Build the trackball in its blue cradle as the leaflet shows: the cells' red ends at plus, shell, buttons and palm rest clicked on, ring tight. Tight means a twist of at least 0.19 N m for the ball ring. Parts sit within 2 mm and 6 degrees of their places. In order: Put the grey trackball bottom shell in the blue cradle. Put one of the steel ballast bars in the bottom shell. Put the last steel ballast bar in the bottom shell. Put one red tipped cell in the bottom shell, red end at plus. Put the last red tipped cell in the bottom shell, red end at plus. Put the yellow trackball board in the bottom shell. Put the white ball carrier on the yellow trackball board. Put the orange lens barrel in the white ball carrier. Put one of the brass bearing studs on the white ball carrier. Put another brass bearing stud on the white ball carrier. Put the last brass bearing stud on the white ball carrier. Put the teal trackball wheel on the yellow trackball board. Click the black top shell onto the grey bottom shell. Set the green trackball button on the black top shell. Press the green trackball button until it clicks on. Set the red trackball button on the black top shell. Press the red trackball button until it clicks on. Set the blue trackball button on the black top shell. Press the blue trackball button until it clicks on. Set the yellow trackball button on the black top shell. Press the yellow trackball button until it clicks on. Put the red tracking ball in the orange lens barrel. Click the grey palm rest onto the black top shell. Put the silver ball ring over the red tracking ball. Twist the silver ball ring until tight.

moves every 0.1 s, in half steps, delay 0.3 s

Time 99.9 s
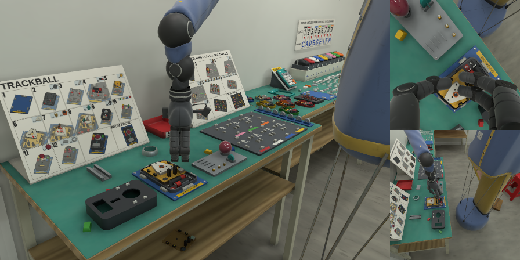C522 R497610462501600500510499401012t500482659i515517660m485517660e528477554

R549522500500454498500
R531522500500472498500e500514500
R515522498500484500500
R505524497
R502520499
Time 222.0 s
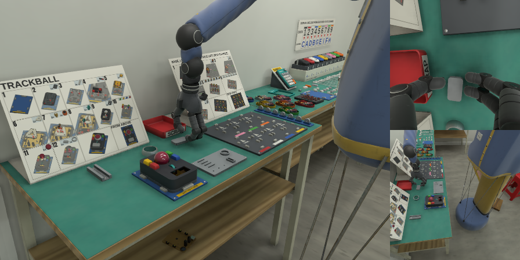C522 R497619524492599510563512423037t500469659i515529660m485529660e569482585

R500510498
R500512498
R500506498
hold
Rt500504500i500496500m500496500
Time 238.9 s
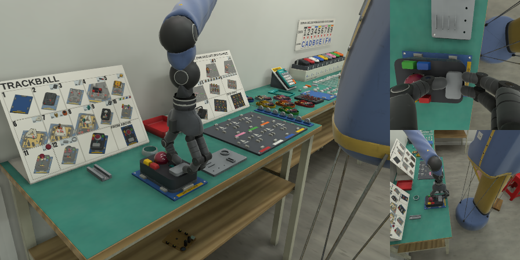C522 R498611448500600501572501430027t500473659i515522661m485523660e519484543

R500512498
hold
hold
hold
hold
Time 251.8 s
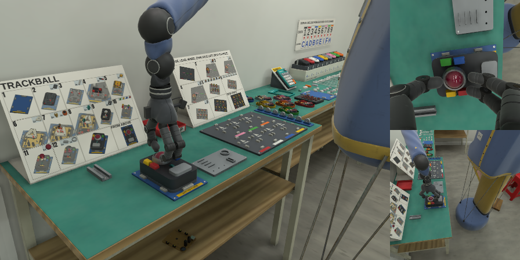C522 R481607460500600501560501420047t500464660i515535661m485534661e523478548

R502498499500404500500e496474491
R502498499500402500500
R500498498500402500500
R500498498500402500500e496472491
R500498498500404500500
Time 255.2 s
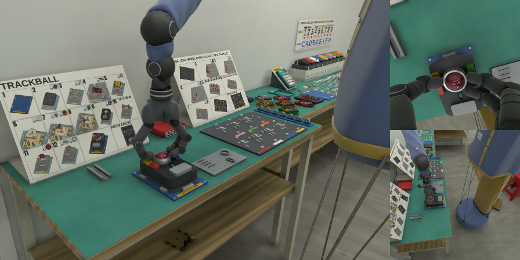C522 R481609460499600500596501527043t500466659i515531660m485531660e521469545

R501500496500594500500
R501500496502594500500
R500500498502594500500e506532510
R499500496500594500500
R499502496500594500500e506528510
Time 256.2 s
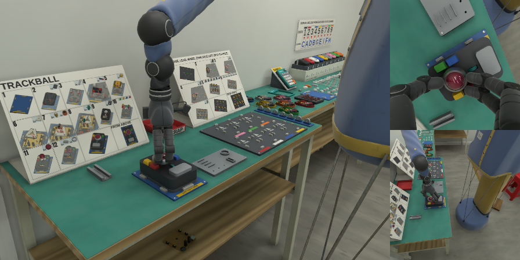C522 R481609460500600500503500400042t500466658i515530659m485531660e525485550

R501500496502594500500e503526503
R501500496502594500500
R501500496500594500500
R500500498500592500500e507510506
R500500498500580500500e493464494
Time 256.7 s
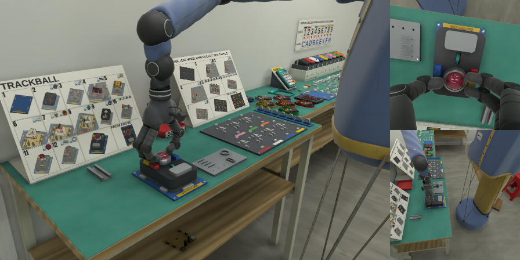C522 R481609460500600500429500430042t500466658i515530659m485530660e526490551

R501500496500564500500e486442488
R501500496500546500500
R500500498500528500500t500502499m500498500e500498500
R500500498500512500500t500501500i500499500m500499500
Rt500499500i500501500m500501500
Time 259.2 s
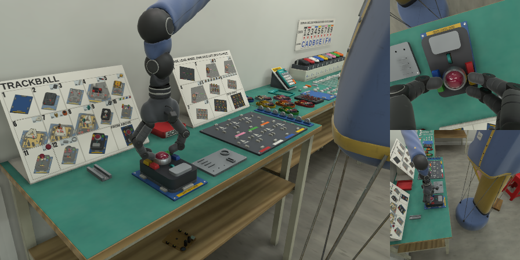C522 R481608460500600500416500446047t500464658i515535660m485534660e524479549

R500496498500406500500
R502496499500406500500
R500496498500406500500e493472486
R500498500500406500500
R500498498500406500500e495472488
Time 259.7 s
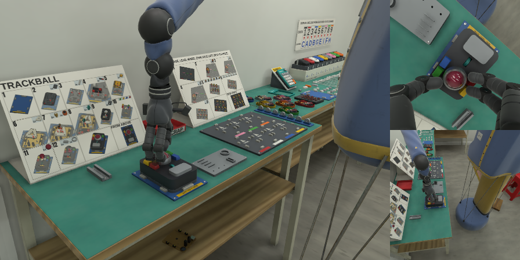C522 R481608460500600500500500400047t500464658i515535660m485534660e522470546

R502498499500406500500
R501496496500406500500e494472484
R500496498500406500500
R500496498500406500500e495472486
R500498498500406500500
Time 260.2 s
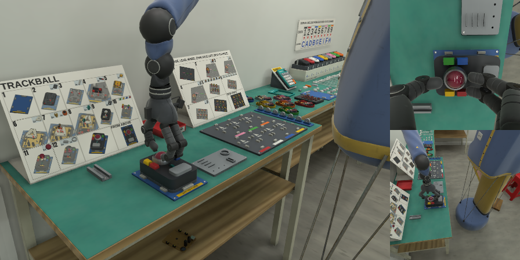C522 R481608460500600501579501438047t500464658i515535660m485534660e519461541

R502498499500406500500e494472482
R503498497500406500500
R500496498500404500500e495470480
R500498498500404500500
R500498498500410500500e496474483
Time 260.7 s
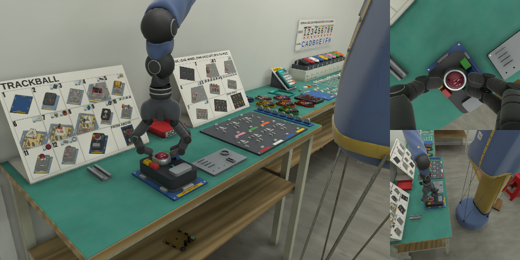C522 R481608460500600501599500515047t500464658i515535660m485534660e518455537

R502498499500424500500e500492498
R501496496500440500500e507526522
R500502498500460500500e509546535
R500510498500478500500e506544526
R500510498500490500500t500504500i500495500m500495500e502530515
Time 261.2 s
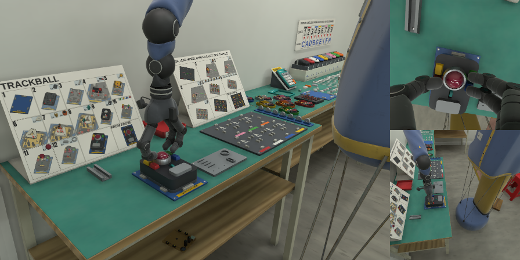C522 R481608460499600501549500587047t500464658i515535660m485534660e517450534

hold
Rt500499501i500495500
Rt500501500i500501499m500500499
Rt500502499i500500499m500499499
hold
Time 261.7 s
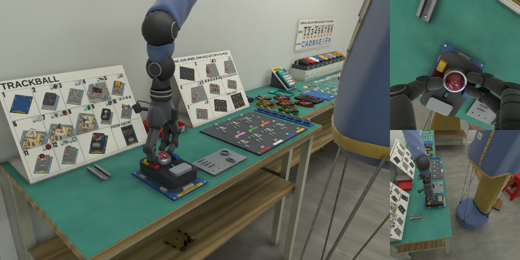C522 R481609460499600500534500594043t500466658i515531660m485531660e518456537

Rt500503499i500499500m500498500
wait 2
R500498498500516500500
R500498498500534500500
R500498498500556500500t500504499i500497499m500497499
R500500498500576500500e505526514
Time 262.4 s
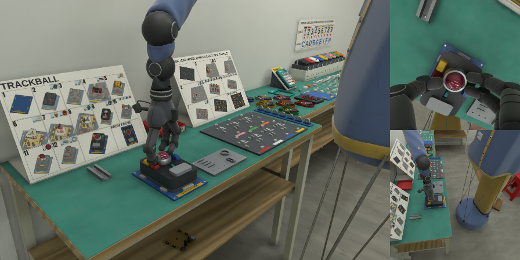C522 R481609460499600500539500592042t500466658i515531660m485531660e518456537

R500500498500588500500
R501500496500594500500m500497499
R500500498500594500500i500497500
R500500498500594498500e505532514
R501500496502596499500
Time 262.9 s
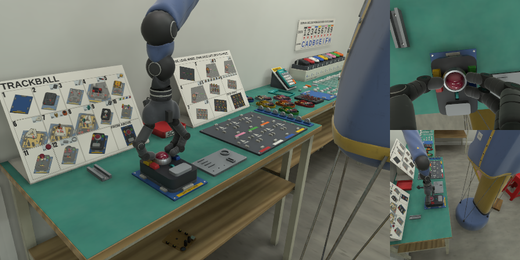C522 R481609460499600500590501543041t500466658i515530659m485531660e520463542

R501500496502594500500
R501500496500594500500e507534512
R501500496500594500500
R501500496500594500500
R499500496500594500500e506534510
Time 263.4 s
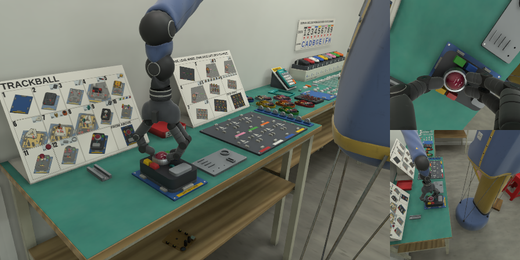C522 R481609460500600501590500456041t500467658i515530660m485530660e521471545

R499500496500594500500
R499500496500594500500e506528508
R500500498500594500500
R500500498502594500500
R500500498502594500500e506532508
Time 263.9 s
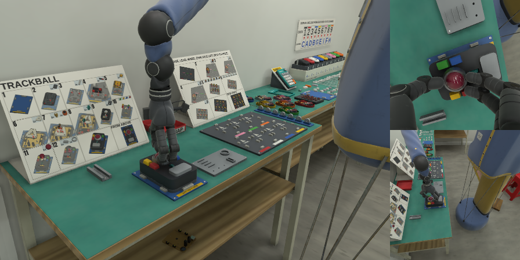C522 R481609460500600500521500402041t500467658i515530660m485530660e523479549

R501500496500596500500
R500500498500596500500e508530508
R500500498500594500500
R500500498500594500500e507524506
R500500498500590500500e503508503
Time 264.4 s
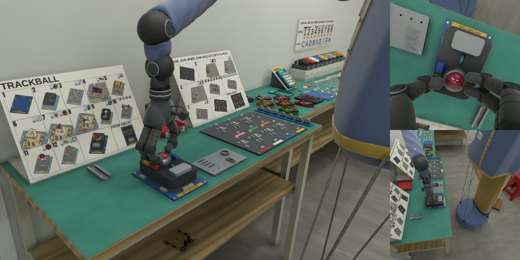C522 R481609460500600500435500424041t500467658i515530660m485530660e525487551

R500500498500580500500e497482497
R500500498500566500500
R500500498500546500500
R500500498500528500500t500502500i500498499m500498500e503508503
Rt500501500i500499500m500499500
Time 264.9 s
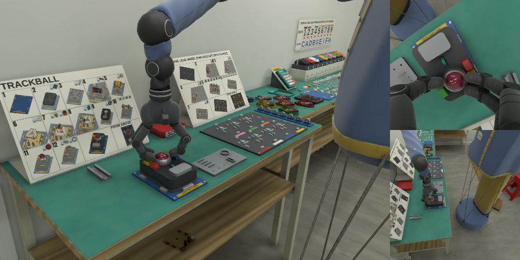C522 R481609460500600499400500492041t500467658i515530660m485530659e526487551

R500500498500504500500t500499500i500501500m500502500
Rt500497500i500503500m500504500
hold
Ri500503500
Rt500500499
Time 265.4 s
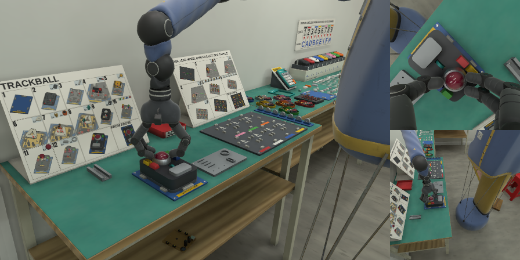C522 R481609460500600499400500506043t500465659i515531660m485531659e526488552

Rt500501500
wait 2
R501490496
R501482496502496500500t500498503i500503504m500504504e495476497
R500486498502482500500e495472497
R502492499500462500500e500482500
R500494498500438500500e499484498
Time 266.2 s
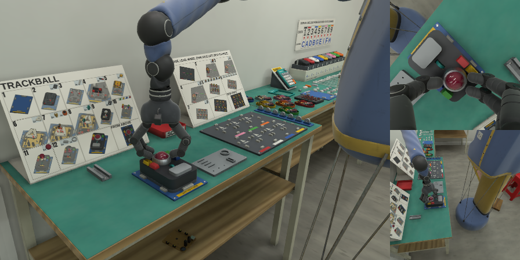C522 R481609460500600499400500505046t500465658i515534660m485533660e526488552

R501500496500418500500
R501500496500408498500e492480490
R499494498500406500500
R500498498500406500500e494474490
R502500499500406500500
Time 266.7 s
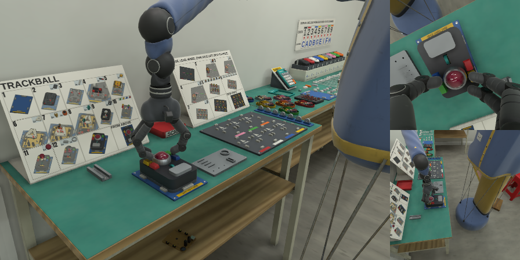C522 R481607460500600500412500453052t500462661i515537664m485537663e524480549

R500496498500404500500e496474493
R500496498500404500500
R500498498500406500500e494472490
R500498498500406500500
R501496496500406500500
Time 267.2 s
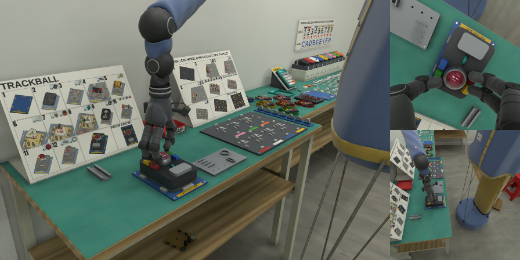C522 R481607460500600500475500403052t500462661i515537664m485537663e523474547

R503498497500408500500e495474486
R502498499500414500500
R502496499500430500500
R500498498500452500500
R500512498500476500500
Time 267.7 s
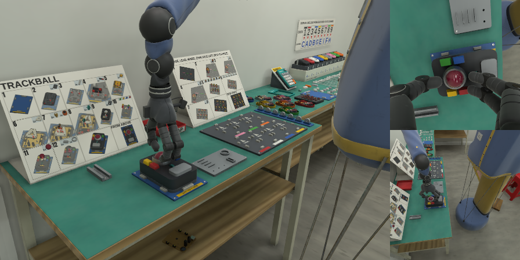C522 R481607460500600501560500420052t500462661i515537664m485537663e521466543

R500520498500492500500t500501498i500500499m500499500e495512497
R500514498t500503498i500498500m500497500
R500504498t500505498i500495497m500494497
Ri500496497
Rt500497501i500497497
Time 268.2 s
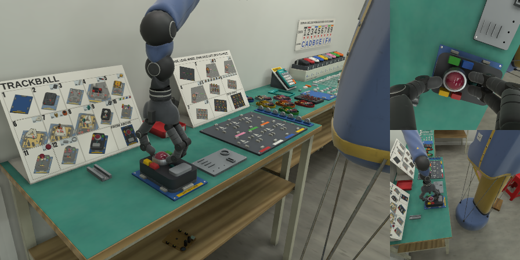C522 R481610460500600500587500450051t500463660i515536664m485537663e519464541

Ri500498498m500503500
Rt500502500i500501500m500500499
R500498498t500508498i500496499m500496498
Rt500513495i500491496m500490495
Rt500512494
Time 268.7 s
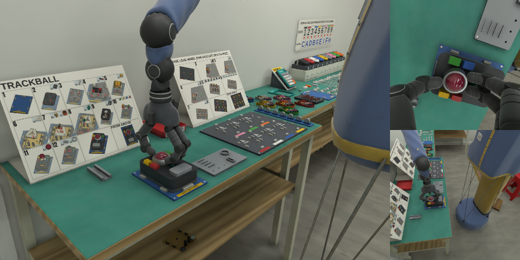C522 R481611460500600500586500450047t500463660i515532660m485533661e519464541

Ri500490496m500490496
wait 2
R501498496500514500500
R501498496500528500500
R501498496500538500500
R501498496500542500500
R501498496500544500500e504514509
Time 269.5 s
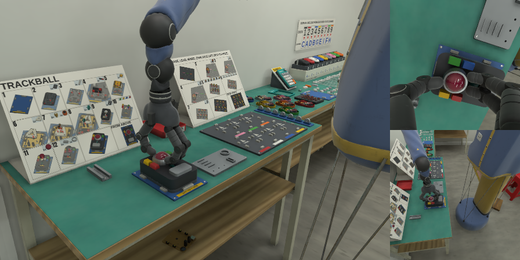C522 R481611460500600500584500446045t500465660i515533660m485533660e519465541

R501498496502544500500
R501498496502538500500
R501498496500530500500
R500498498500518500500
hold
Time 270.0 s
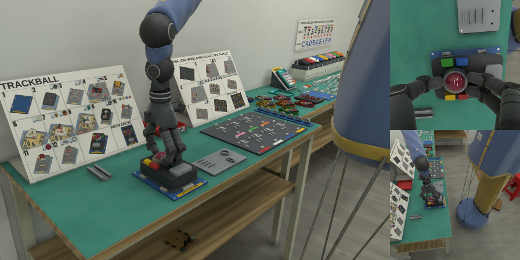C522 R481611460500600501558500419045t500465660i515532660m485533660e520468543

hold
Rt500509496i500493497m500493498
R500496498t500503498i500497499m500498499
R500494498t500499501i500501500m500501500
R500490498t500498503i500502500m500502500
R501482496t500498504i500503501m500503502
R501478496500498500500t500498502i500504504m500504504
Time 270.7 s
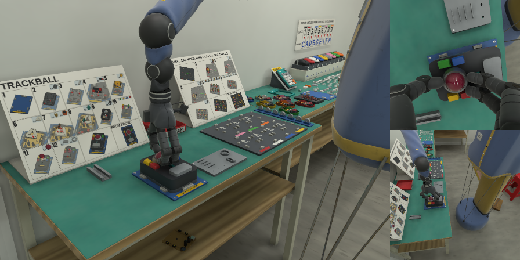C522 R481611460500600501547500412044t500465659i515532660m485532660e521470544

R500484498500482500500t500500499
R500494498500464500500t500500498e500484498
R502498499500448500500
R502498499500438500500
R500496498500446500500t500499500
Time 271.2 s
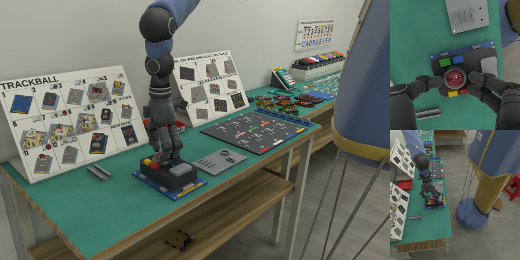C522 R481607460500600500555500416051t500463662i515537664m485537663e521466544

R500500498500462500500e496488491
R501510496500480500500t500499501
R501518496t500501498i500498497m500498497
R502516499t500502500i500498500m500498500
Rt500502498i500497497m500497497
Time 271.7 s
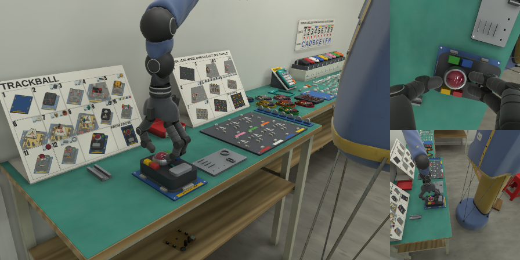C522 R481607460500600501585500447052t500463661i515537664m485537664e520462542

R500500498t500504498i500496498m500496498
R500498498t500498501
Ri500497499m500496499
Rt500499500m500499499
Rt500506498i500495498m500495498
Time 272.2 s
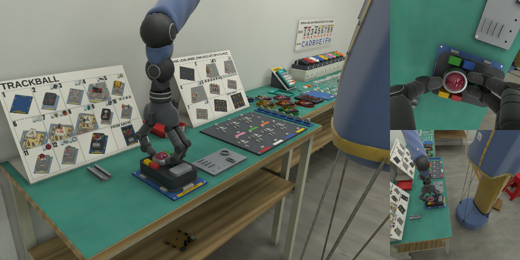C522 R481611460500600500586500449046t500465659i515533661m485533661e519465541

Rt500512496i500492497m500492497
Rt500513495i500490495m500490496
hold
Ri500489495m500489496
Ri500489496
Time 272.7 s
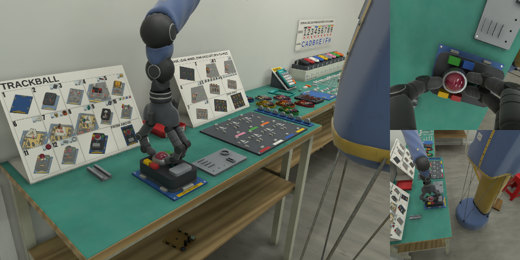C522 R481611460500600500586500449045t500464660i515531660m485532660e519465541

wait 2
R500498498500514500500
R500498498500528500500
R500498498500536500500
R499498496500544500500
R497498495500546500500
R497498495500546498500e501514504
R497498495500540500500
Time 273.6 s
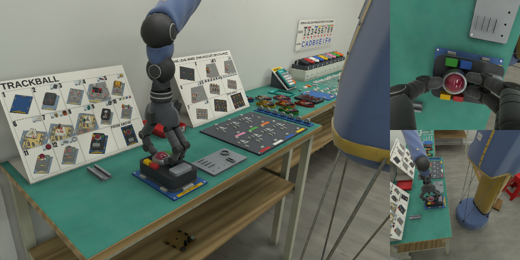C522 R481611461500600500574500433044t500464660i515530660m485532660e520468543

R496498493502532500500
R493500494
R493500494500508500500
hold
hold
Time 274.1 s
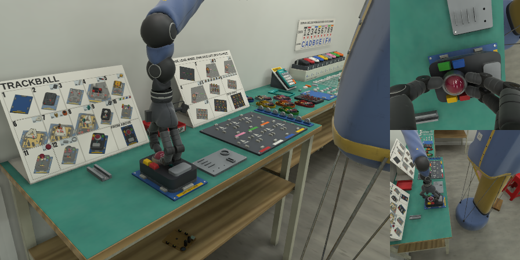C522 R482610461501600501550500413044t500465660i515529660m485532660e521470544

R493500494t500506498i500496499m500493498
R493498494t500500501i500499500m500499500
R493496494t500499502i500502500m500501500
R495494495t500497505i500503500m500503501
R499482498t500496505i500502499m500504502
R500468498t500499502i500503500m500504504
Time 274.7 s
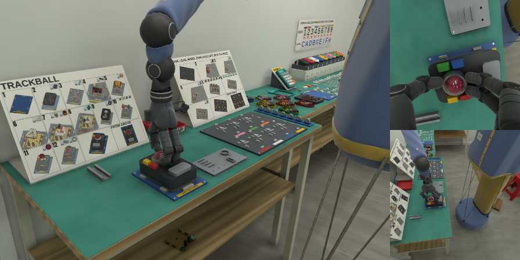C522 R482610460501600500548500412044t500464660i515529660m485533661e521470544

R502462499t500501498i500505504m500502503
R504462499t500501498i500506507m500503504
R509456504t500494508i500509515m500506512e515468512
R517450515t500486513i500509512m500508511e524462521
R532448529t500488511e538464537
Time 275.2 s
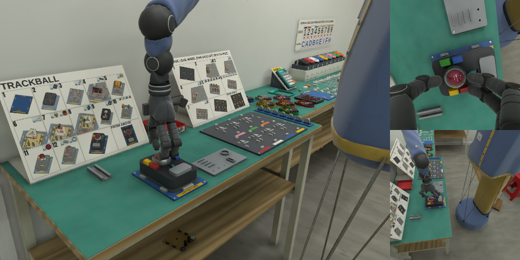C522 R481604460500600500546500411052t500462663i515535662m485537664e522465545

R545450541i500507504m500506504e550462546
R550454548
R551458550
R552464548
R546470545
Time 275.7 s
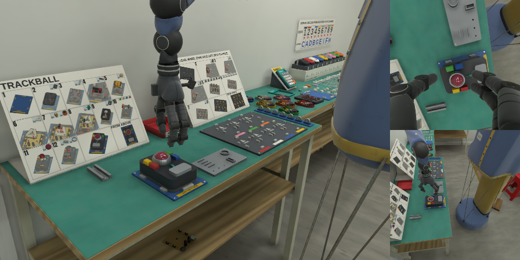C522 R487592467500600500546500411076t500449677i515547676m485547676e530456552

R537478534
R525484523e533490525
R514490510e517492513
Rt500499500e507498506
hold
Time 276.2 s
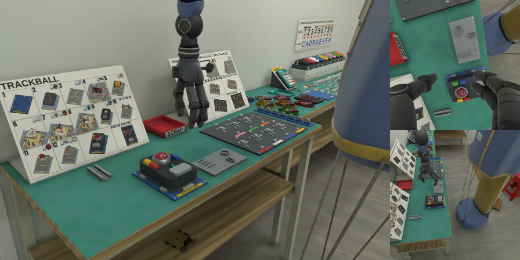C522 R500583480500600500546500411079t500449677i515551678m485550678e546450565

hold
R500498498
hold
hold
hold
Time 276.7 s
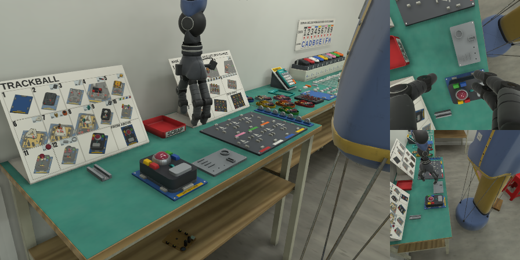C522 R502582482500600500546500411080t500448677i515551678m485550678e548449566

hold
hold
hold
hold
hold
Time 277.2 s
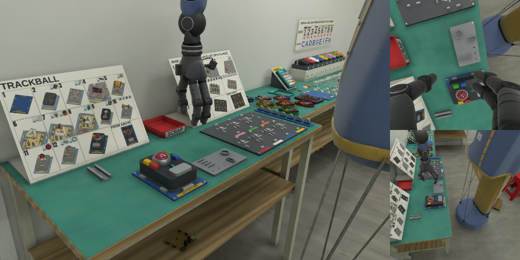C522 R502582482501600501546500411080t500448677i515551678m485550678e548449566

hold
hold
hold
hold
hold
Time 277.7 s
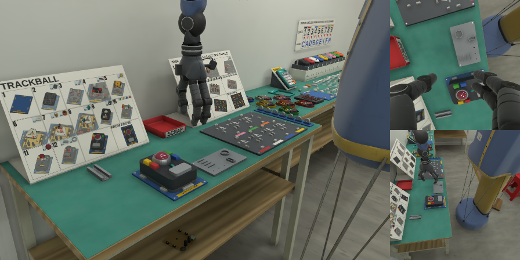C522 R502582482501600501546500411080t500448677i515551678m485550678e548449566

done
